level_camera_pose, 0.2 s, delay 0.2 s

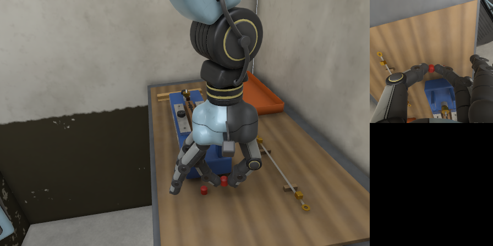R 53 361 392, 0 100 0, -99 0 12, 11, tips 0 -18 176, 30 97 176, 0 16 178, -30 97 176. Camera 455, -4 50 86, 100 7 0
R513590348500600500401500512011t500500500i500500500m500500500r500500500

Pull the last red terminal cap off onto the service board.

R513604348501600500401501512000t500508497i500498501m500486494r500498501
